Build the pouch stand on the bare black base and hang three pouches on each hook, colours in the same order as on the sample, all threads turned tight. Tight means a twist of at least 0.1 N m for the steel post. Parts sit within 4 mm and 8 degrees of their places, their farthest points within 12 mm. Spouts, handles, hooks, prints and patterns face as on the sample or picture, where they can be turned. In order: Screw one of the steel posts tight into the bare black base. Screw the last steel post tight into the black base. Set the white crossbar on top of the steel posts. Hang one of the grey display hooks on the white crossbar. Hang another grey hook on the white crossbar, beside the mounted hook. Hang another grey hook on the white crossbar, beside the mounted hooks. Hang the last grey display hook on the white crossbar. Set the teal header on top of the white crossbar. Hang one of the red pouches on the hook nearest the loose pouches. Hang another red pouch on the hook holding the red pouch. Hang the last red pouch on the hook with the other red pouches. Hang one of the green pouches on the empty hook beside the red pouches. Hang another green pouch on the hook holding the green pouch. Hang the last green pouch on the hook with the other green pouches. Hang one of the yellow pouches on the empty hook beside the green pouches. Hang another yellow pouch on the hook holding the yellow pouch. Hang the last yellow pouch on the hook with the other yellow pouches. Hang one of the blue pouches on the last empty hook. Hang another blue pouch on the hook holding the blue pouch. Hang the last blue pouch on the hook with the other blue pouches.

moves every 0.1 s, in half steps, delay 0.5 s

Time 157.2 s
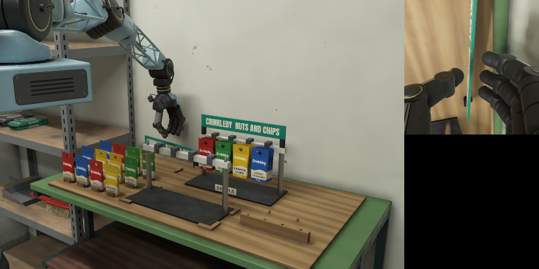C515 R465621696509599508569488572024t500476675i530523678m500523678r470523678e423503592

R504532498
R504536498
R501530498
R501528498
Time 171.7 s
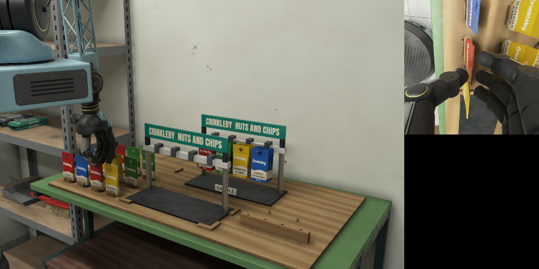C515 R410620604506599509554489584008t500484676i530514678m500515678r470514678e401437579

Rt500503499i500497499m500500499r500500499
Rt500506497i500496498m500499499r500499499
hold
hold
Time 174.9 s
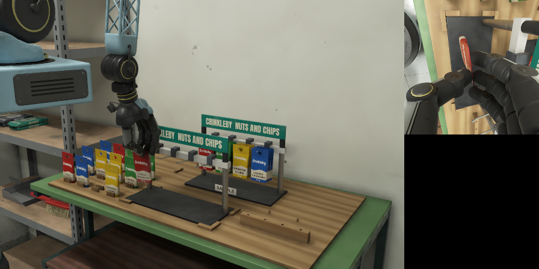C515 R455601576518596523559471575000t500489676i530506678m500511678r470506677e448420558

R509506509
hold
hold
R498500499
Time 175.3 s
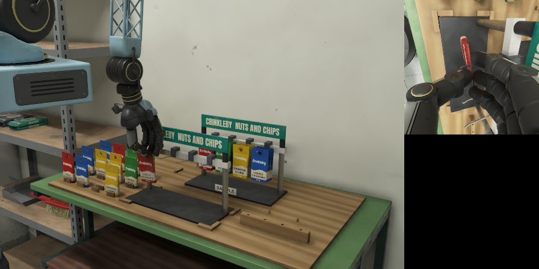C515 R457604580518596523559471575000t500489676i530506678m500511678r470506677e449422560

Rt500503499m500496499
R500498500t500501500i500499500m500499500
Rt500499500i500501500m500501500
Rr500501500
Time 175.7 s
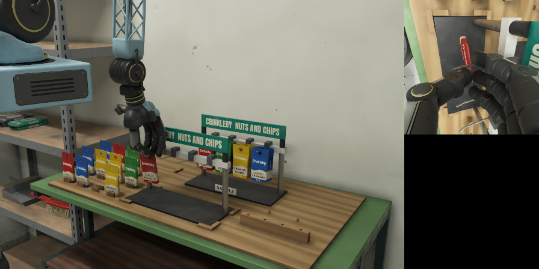C515 R458604581518596523559471575000t500489676i530506678m500511678r470506677e449423560

R500498500t500499500i500502500m500501500r500502500
Rt500499500i500502500m500501500
Rt500496500i500504500m500503500r500504500
Rt500493500i500509500m500506500r500508501
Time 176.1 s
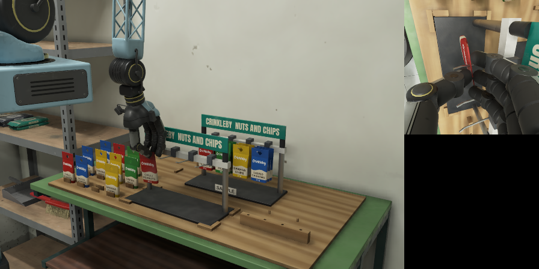C515 R458604581518596523559471575001t500489676i530507678m500512678r470506677e449423560

Rr500508501
Rm500503500r500506501
hold
R500496497m500499500r500502500
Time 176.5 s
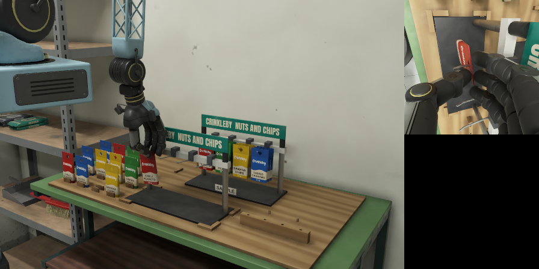C515 R458604581518596523559471575003t500487676i530509678m500514678r470508677e449423560

R494476491t500499500i500501500
R485458487t500498500i500502500m500500499r500502500
R457462494499498502500t500497500i500503500m500502500r500503500
R428480508i500502500r500502500
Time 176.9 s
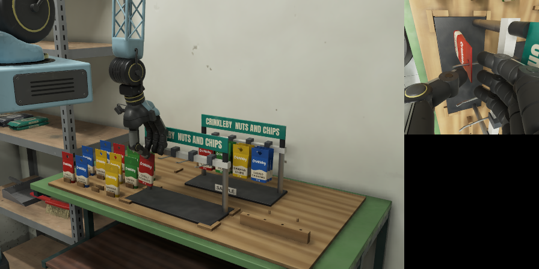C515 R458604581518596523559471575014t500481676i530517678m500518678r470516678e449423560

R414498532497498500500
R412508548496498502500
R412512555496498502500
R412512555496498502500
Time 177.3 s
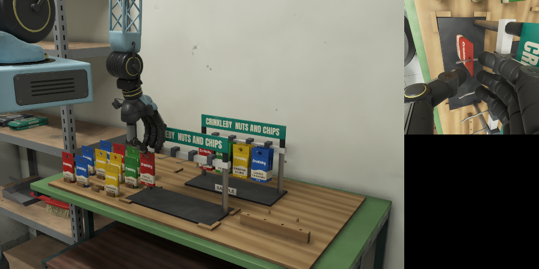C515 R454597579518596523559471576015t500480676i530518678m500518678r470518678e444416557

R410512554
R412512555499498502500e400516520
R417512551499498502500e406516514
R422510548496498502500e403518509
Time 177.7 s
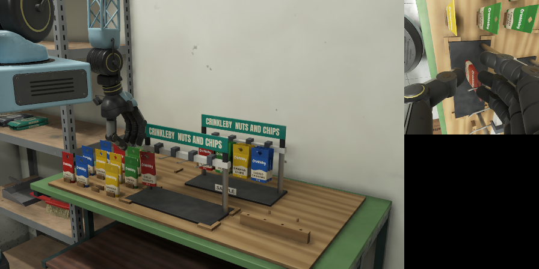C515 R435598588516596521558473577018t500478676i530519678m500519678r470519678e425417564

R425510547e396518505
R425508547499498502500e391522501
R426510545499496502500e387524496
R428510547e391530491
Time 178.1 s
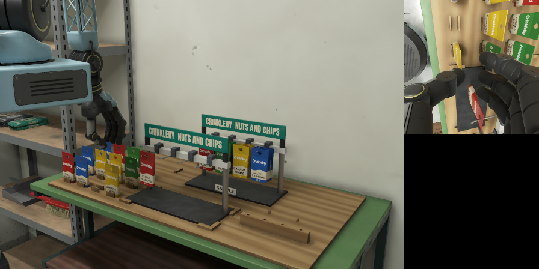C515 R416601600514597520557476578018t500478676i530519678m500519678r470519678e402420568

R427510547499498502500e396532487
R421510549e397538486
R420514551497498500500e403544485
R435528540e432546496
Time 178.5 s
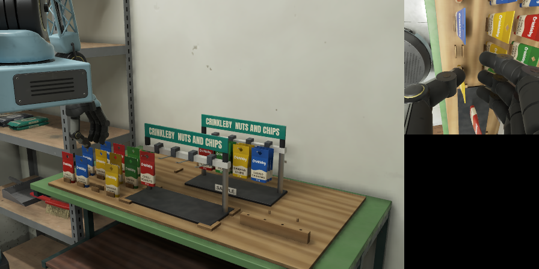C515 R400603610513598517557478580018t500478676i530519678m500519678r470519678e379425568

R460538525e463546508
R485528511502500501500e487528511
R496510502e501508506
Re506498502
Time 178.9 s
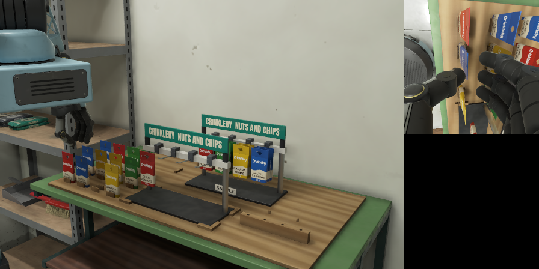C515 R381607622512598515556481581018t500478676i530519678m500519678r470519678e356434565

hold
R502500501499500502500
R504506505494500505500
R506514509490500507500
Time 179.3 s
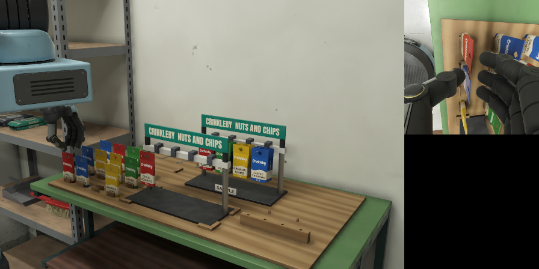C515 R377612625512598515556481581018t500478676i530519678m500519678r470519678e350440566

R506520509490500507500
R503526507494500505500
R502528501
R503526500
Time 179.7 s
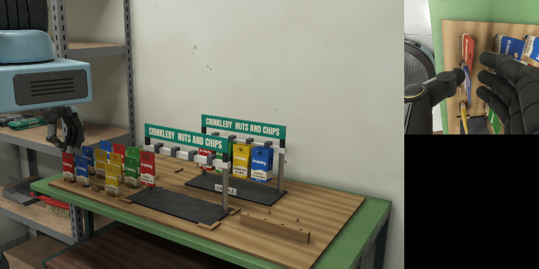C515 R377612625510599514556483581018t500478676i530519678m500519678r470519678e352441567

R501518498500500500500
hold
hold
Rt500502500i500499500m500498500r500498500
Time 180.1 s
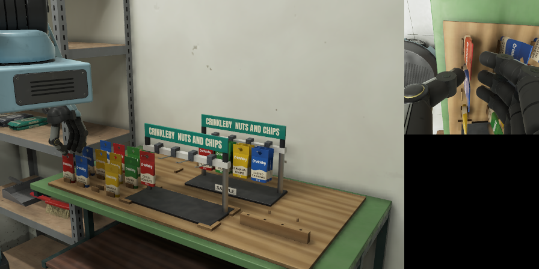C515 R378617626506599509557489582018t500478676i530519678m500519678r470519678e355446572

Rt500505500i500495500m500495500r500495500
Rt500505500m500495500r500495500
Rt500505500i500495500m500495500r500494500
Rt500505500i500495500m500495500r500494500
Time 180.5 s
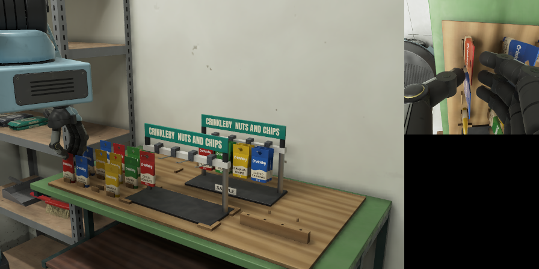C515 R378620626506599509557489582018t500478676i530519678m500519678r470519678e356448573

Rt500505500i500495500m500495500r500494500
Rt500505500i500495500m500495500r500494500
Rt500505500i500495500m500495500
Rt500502499i500499499m500499499r500499499
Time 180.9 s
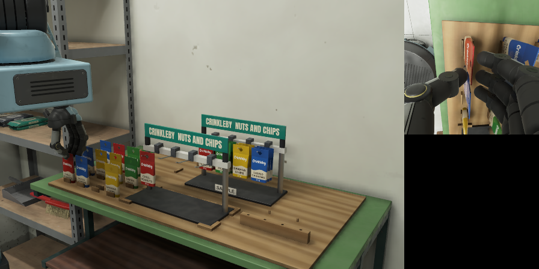C515 R378620626506599509557489582009t500483676i530515678m500515678r470514678e356447573

Rt500504498i500499499m500498499r500499499
Rm500497498r500499499
Rt500505498i500498499m500496498r500498499
hold
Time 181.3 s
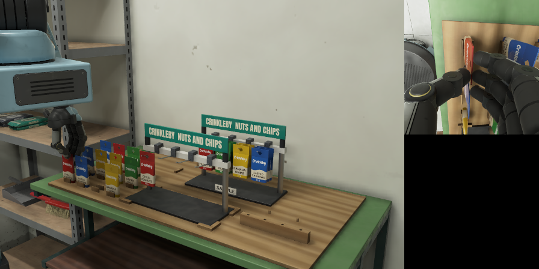C515 R378620626506599509557489582000t500487676i530510678m500510679r470508679e356447573

R500496500m500496499
R500476497
R497454493
R490452466m500495498
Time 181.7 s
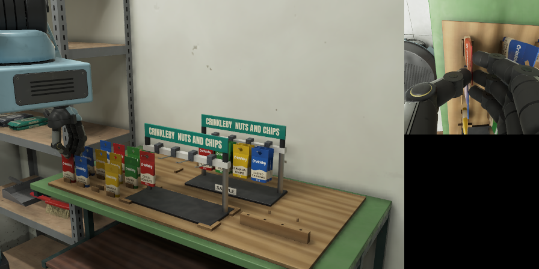C515 R378620626506599509557489582000t500488676i530509678m500510678r470507677e356447573

R480466434502502497500
R478478413505502496500
R482482404505502496500
R515484407505502496500
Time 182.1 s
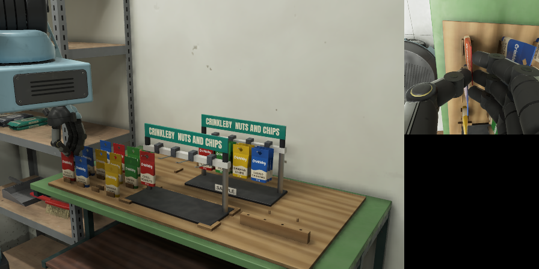C515 R378615626506599509557489582000t500489675i530508677m500510678r470506677e355443571

R548486416503502495500
R572490433502502497500
R582494450504502498500e606478524
R589494461e605486521
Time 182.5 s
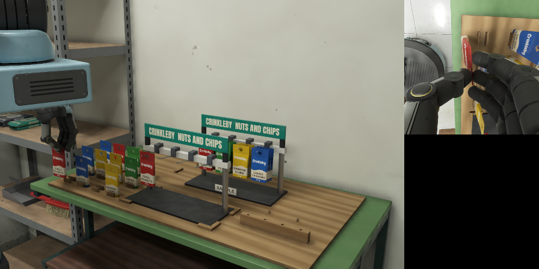C515 R374609609508599512557485581000t500489675i530508677m500510678r470506677e355432564

R594494461502502497500e606490517
R597494461502502497500e608492513
R598496459504502498500e608496511
R597496461504502498500e607498505
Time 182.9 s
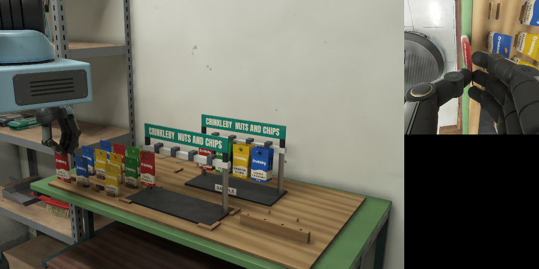C515 R387607594512598516558480579000t500489675i530508677m500510678r470505677e375425567

R598496459502502497500e604500498
R597494461505502496500e601500493
R598494462505502496500
R598496459505502496500
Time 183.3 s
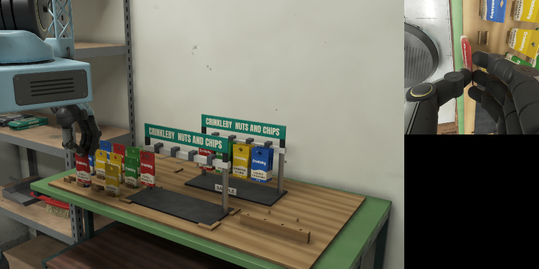C515 R408605586514597518558477578000t500489675i530508677m500510678r470505677e398423570

R597496461
R586496465502500497500
R573496471503500495500
R544498480
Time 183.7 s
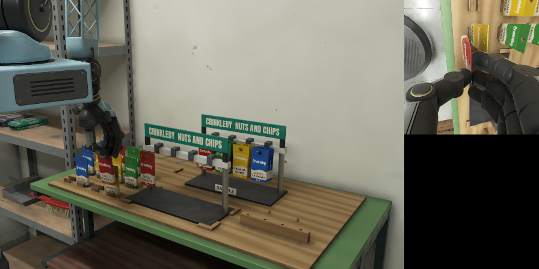C515 R429604577516596521559473576000t500489675i530508677m500510678r470505677e421423569

R517498493
R503500500500502500500
hold
hold
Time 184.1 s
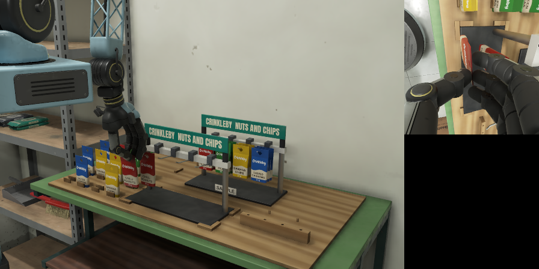C515 R447604570519595524558470576000t500489675i530508677m500510678r470505677e439423564

R507498510
R518496523
R522496528
R518498523
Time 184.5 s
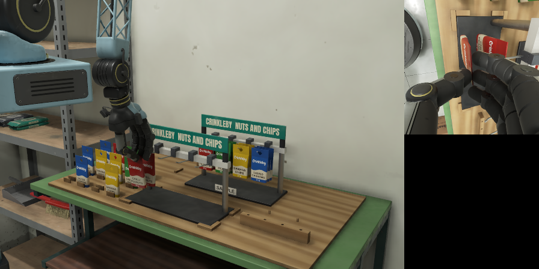C515 R450604569519595524559469575000t500489675i530508677m500510678r470505677e441423564

R515500520
R513502516t500503499i500498500
R513504519
R513506519
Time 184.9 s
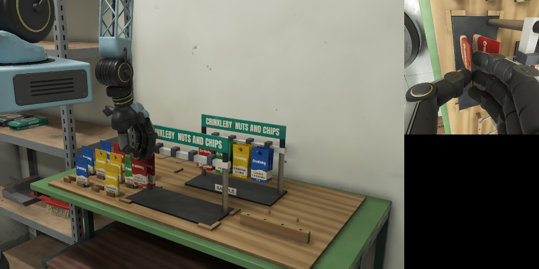C515 R452603573519595524559470575000t500489675i530508677m500510678r470505677e441422563

R513506516
R513502519
R513502519
R512502518
